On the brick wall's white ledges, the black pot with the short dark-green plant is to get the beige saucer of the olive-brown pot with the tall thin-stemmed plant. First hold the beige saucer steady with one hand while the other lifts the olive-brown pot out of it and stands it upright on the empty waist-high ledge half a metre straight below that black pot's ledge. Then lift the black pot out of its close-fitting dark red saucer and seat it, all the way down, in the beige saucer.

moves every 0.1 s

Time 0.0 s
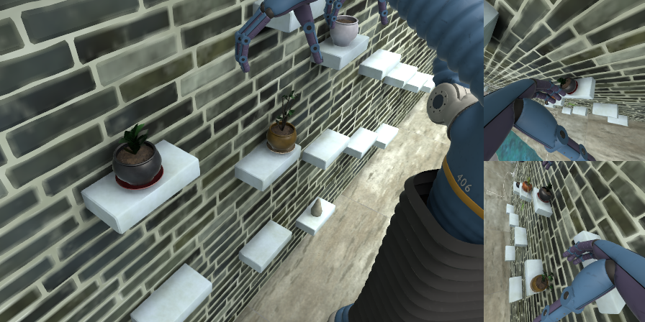C540 R569584486500600500401500488116t515473639i523611642m506611642r489611637e666555586 L515575410500600500599500512116t515527639i523389642m506389642r489389637e596566312

R502498499 L502498499
Rt508505502i500504499m500501500
Rt539529504i501518493m500510500r500505499
Rt567567490i502529487m499533495r498520496
Rt560599465i503539475m499541490r495534489
Rt514607447i502524483m498540482r493538480
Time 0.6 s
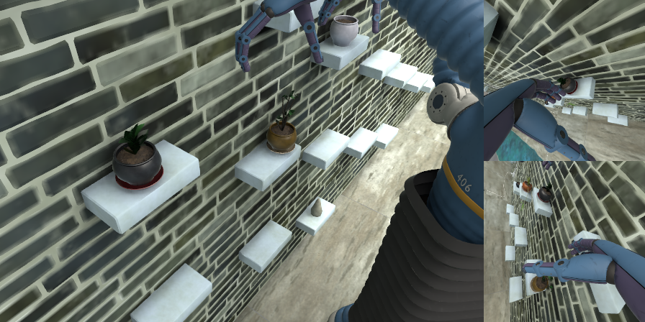C540 R569584486500600500401500488100t575522636i525636632m506636640r488627635e666555586 L515575411500600500599500512116t515527639i523389642m506389642r489389637e596566312

Rt480576457i501512490m499525483r495524484
Rt473537479i501508492r498511490
Rt487510496i501504496m500501499r499506495
Rt493497508i502491508m500462523r500488510
Rt489488516i503480518m500391515r504424526
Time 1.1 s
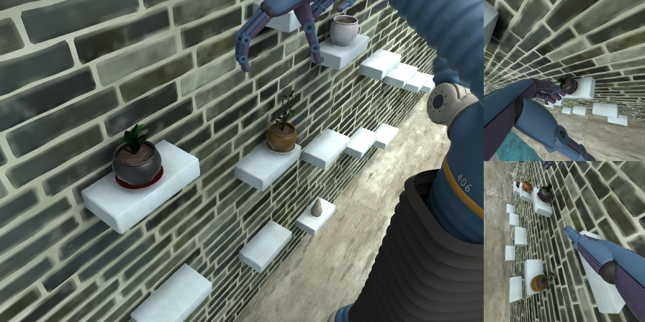C540 R569584486500600500401500488026t566615588i528656616m504657631r482658618e666555586 L515575411500600500599500512116t515527639i523389642m506389642r489389637e596566312

Rt480481518i502465524m501371458r509375489
Rt474480513m501415425r508395434
Rt481488506m501476443r505455424
Rt490494500i500494503
Rt497496500m500501492r500502489
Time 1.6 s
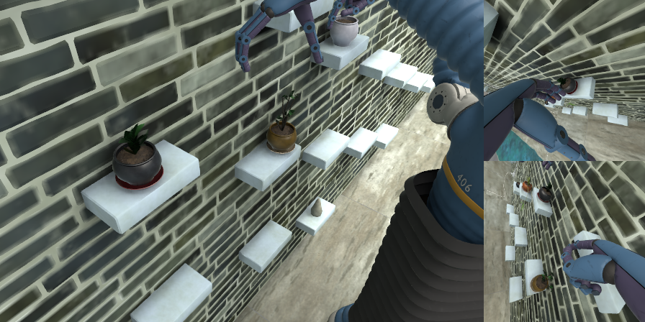C540 R569584486500600500401500488000t536593607i530620641m506529574r491528563e666555586 L515575411500600500599500512116t515527639i523389642m506389642r489389637e596566312

Rm500501494
R501501498t499498501m500501496 L501501498e494508500
R501505498e498506499 L501506498e484522499
R500512498e498512499 L500513498e478535500
R500517499e498519500 L500518499e476542502
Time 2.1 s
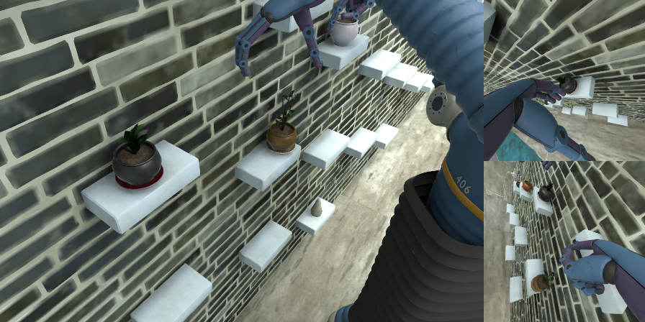C540 R569587486500600500401500488000t535590607i530619642m506530568r491528562e665557586 L515578410500600500599500512116t515527639i523389642m506389642r489389637e591574312

R500523499e498523501 L500523499e477545502
R501525499e498524501 L501525499e478545502
R502522499e497523500 L502522499e482540502
R502520499e496523500 L502521499e484537503
R502520499e496523500 L502520498e485535503
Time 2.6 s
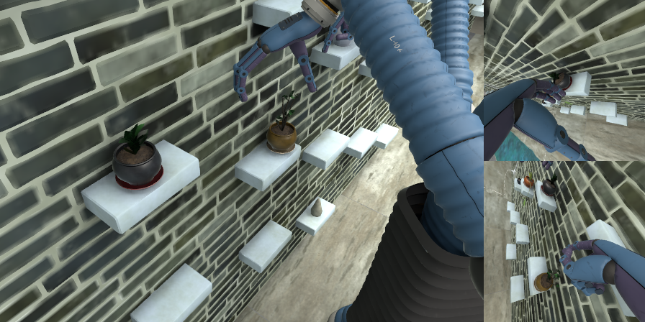C540 R568599486500600500401500488000t535590607i530619642m506530568r491528562e665570587 L514590410500600500599500512116t515527639i523389642m506389642r489389637e581596312

R502519498e496522500 L501520498500500499500e486534503
R501518498e495521500 L501519499e487532504
R501518499500500499500e495521500 L501518499e488531504
R501519499e496522500 L502519499e487532504
R502519499e496523500 L502519499e487533504
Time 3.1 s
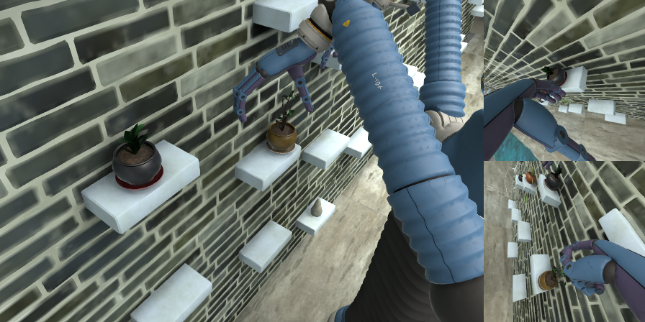C540 R568610486501600500401501488000t535590607i530619642m506530568r491528562e663582587 L514601410501600500599499512116t515527639i523389642m506389642r489389637e575612313

R502519499e496524501 L502520499e486534504
R502518499e495524501 L502519499e487533505
R502519498e496524500 L502519499e486534505
R502520498e496524501 L502519498e484536506
R503519499e497524501 L503518499e486534506
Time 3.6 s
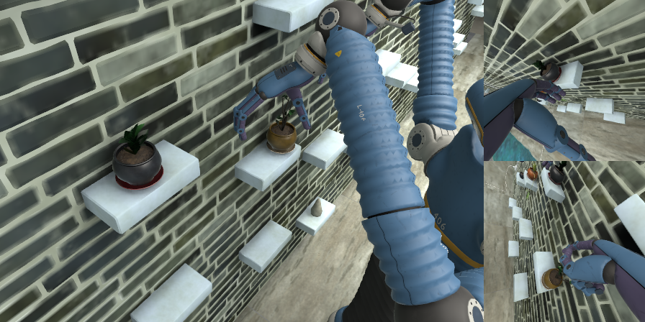C540 R568621486501600500401501488000t535590607i530619642m506530568r491528562e662594587 L514612410501600500599499512116t515527639i523389642m506389642r489389637e568630315

R503513499500500501500e497523500 L503513499e491525505
R504507499e498518499 L504507499500500501500e496514503
R504501499 L505499499
hold
hold
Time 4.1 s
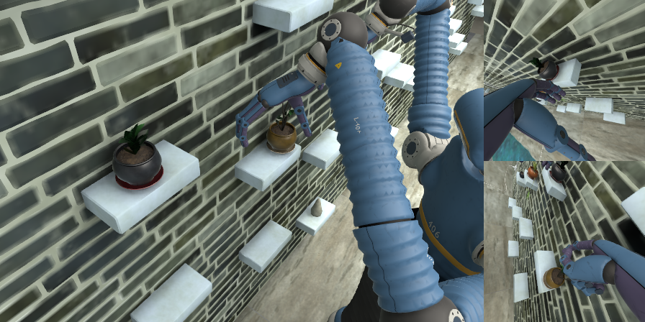C540 R569626486500600499401500488000t535590607i530619642m506530568r491528562e663602587 L515617410500600500599500512116t515527639i523389642m506389642r489389637e566636317

hold
R500500499
hold
R501501499 L500502499
R501506499e497506499 L500506499e497508501
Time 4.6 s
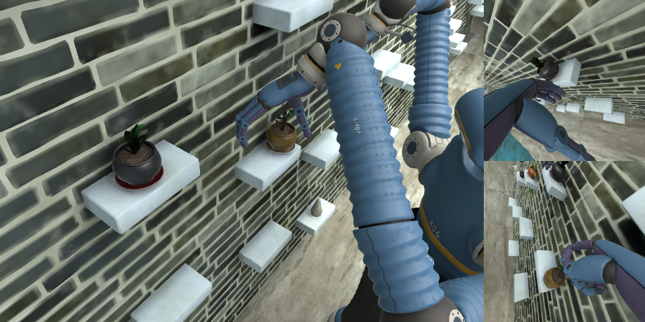C540 R569626486500600500401500488000t535590607i530619642m506530568r491528562e663602588 L515617410500600500599500512116t515527639i523389642m506389642r489389637e566636316

R500512498e495513499 L499513499e496514500
R499517498e493520499 L499519498500500499500e495520500
R498520499e493523500 L499522498e495522499
R500525499501500499500e493525501 L500526499e495524497
R501525499e493526501 L501525499e495524497
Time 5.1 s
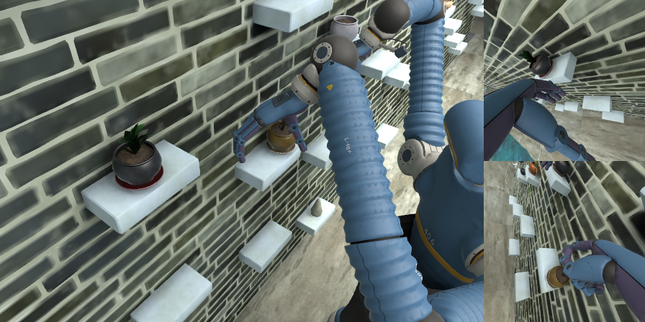C540 R568635486501600500401501488000t535590607i530619642m506530568r491528562e660612588 L514627410501600500599499512116t515527639i523389642m506389642r489389637e564646315

R501523498500500500500e493527502 L501523499e495524498
R501521499e493527502 L501521499e495523499
R501521499e493526501 L501521499500500499500e495522499
R501520499e493525501 L501520499e496521499
R501520499e493525501 L501520498e496521498
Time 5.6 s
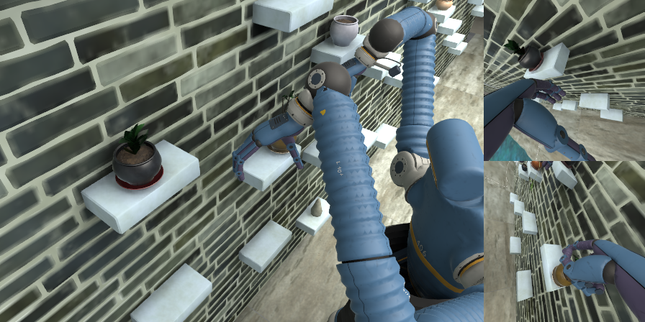C540 R568649486501600500401501488000t535590607i530619642m506530568r491528562e658626588 L513641410502600500599498512116t515527639i523389642m506389642r489389637e562657314

R501519499e492525500 L501519498e496521498
R501518498e492525500 L501518499e496521499
R501518498e492526500 L501519499e496522499
R501520499e492527500 L501520499e496522499
R501521500e492528501 L501520499e496523498
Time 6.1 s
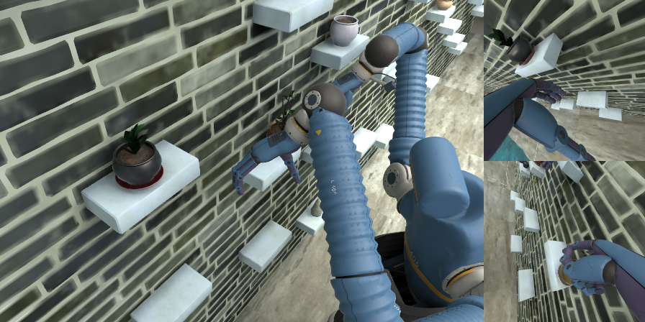C540 R567661486501600500401501488000t535590607i530619642m506530568r491528562e655640589 L513652410502600500599498512116t515527639i523389642m506389642r489389637e561667313

R502519499e493527500 L502519499e496522499
R502519499e493527500 L502519499e496522498
R502518499e492527500 L502518499e496521499
R502518499e492527500 L502518499e497520499
R503518499e493527500 L503517499e497520499
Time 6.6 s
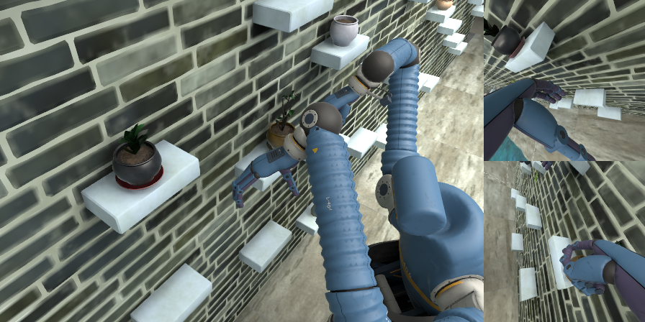C540 R568671486501600500401501488000t535590607i530619642m506530568r491528562e653655589 L513663410502600500599498512116t515527639i523389642m506389642r489389637e560677313

R504517499e494527500 L504516499500500501500e497520499
R504513499e495526499 L505512499e498518500
R504508500e496523498 L505507499e499514502
R505502499500500501500 L505500499
L504497500500500501500
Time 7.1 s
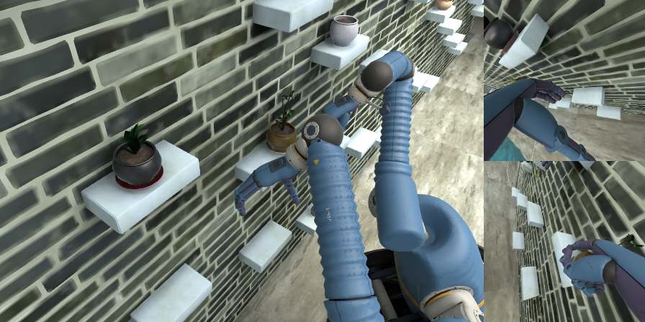C540 R569678486501600500401501488000t535590607i530619642m506530568r491528562e652667589 L514669410501600500599499512116t515527639i523389642m506389642r489389637e559684313

R503497499 L504496500
hold
L498503498
hold
R502499498500500501500 L500500499500501500500
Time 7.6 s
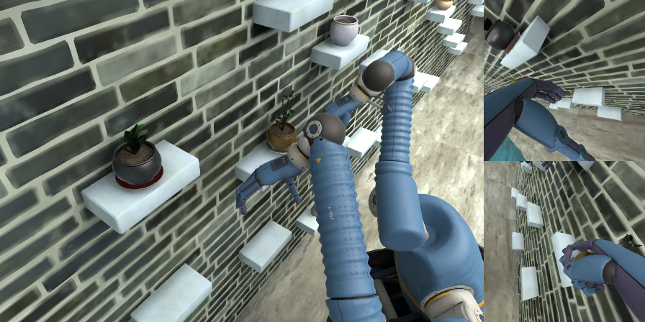C540 R569677486500600500401500488000t535590607i530619642m506530568r491528562e652667589 L515668410500600500599500512116t515527639i523389642m506389642r489388637e560684313

R506495495498500504500 L502499500499504502500e507496494
R510491491495500507500 L501499500498507504500e512493490
R514487488493500510500 L502498500498510506500
R515486487491500512500 L501500501497512507500
R516484487490499514500 L500501501496514508500
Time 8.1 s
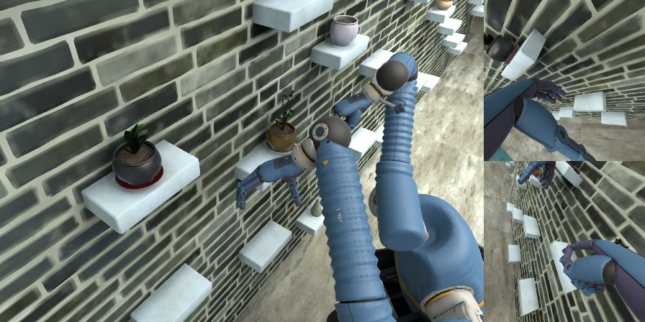C540 R574673481486599490402485489000t535590607i530619642m506530568r491528562e657670591 L515668411492600496600508498116t515527639i523389642m506389642r489388637e563682309

R517482489489498515500 L500500502496515509500e500509490
R519480491490497516500 L501500502496515510500
R519480492490495516500 L501499501496515509500
R518480492491494516500 L500500501496515509500
R517481492492494516500 L500501501496515509500
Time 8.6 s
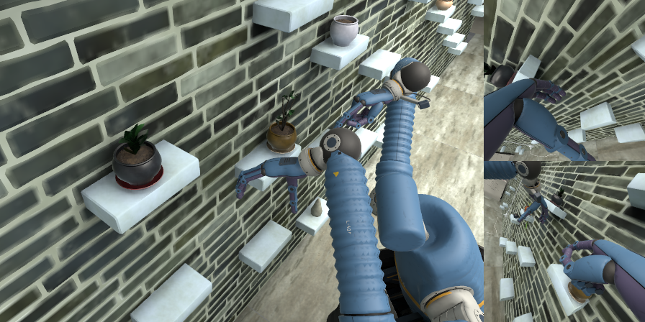C540 R580664476464589472409459488000t535590607i530619642m506530568r491528562e662681598 L514668412476597493594521473116t515527639i523389642m506389642r489388637e563687304

R517480492493493516500 L500500500496515509500e491520492
R518479492494492517500 L501500500496516509500
R517481492495492517500 L500500501496515509500
R517481491496492517500 L501500500496515509500
R517481490497492517500 L501500500496515509500
